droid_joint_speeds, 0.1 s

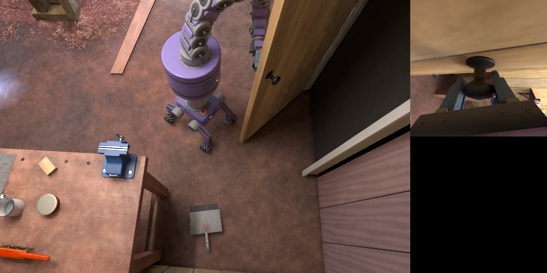R joints -68 11 14 32 105 -33 83, 364 120 1015, 55 -78 -30, 16 -25 96, 53. Torso joints 61. Base. Camera 709 -631 2152, -25 23 -94, 76 65 -4

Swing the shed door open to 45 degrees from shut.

[-0.01, 0.00, 0.00, 0.00, 0.01, 0.00, 0.01, 0.60, 0.000, 0.000, 0.000, 0.00]
